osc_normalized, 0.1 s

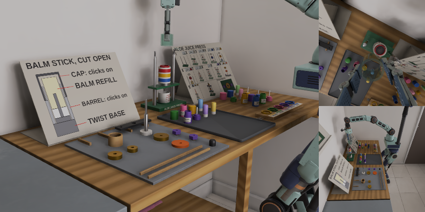R 657 202 329, 0 1 -100, 65 -76 0, 53. Base. Camera -383 1419 441, 64 -72 -26, -75 -67 1

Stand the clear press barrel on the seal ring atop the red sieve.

[0.000, 0.000, 0.000, 0.000, 0.000, 0.000, 0.32, 0.051, -0.041, 0.002]
